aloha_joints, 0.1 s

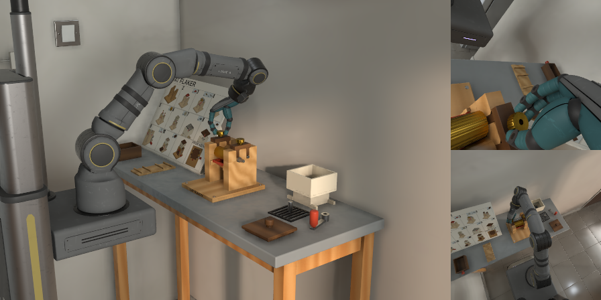R joints 10 33 6 69 26 101 -127, 471 28 166, 0 0 -100, -54 84 0, 20, tips 13 23 105, 21 56 105, 5 55 106. Torso joints 460. Base. Camera -492 -1412 610, 54 79 -28, 83 -56 -1
[0.177, 0.575, 0.096, 1.199, 0.457, 1.770, -2.222, 0.25, 0.013, 0.023, 0.105, 0.021, 0.056, 0.105, 0.005, 0.055, 0.106, 0.460, 0.000, 0.000, 0.000]

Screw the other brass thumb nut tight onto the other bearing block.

[0.208, 0.420, 0.050, 1.431, 0.589, 1.528, -1.984, 0.05, 0.014, 0.031, 0.103, 0.020, 0.050, 0.104, 0.005, 0.051, 0.104, 0.460, 0.000, 0.000, 0.000]
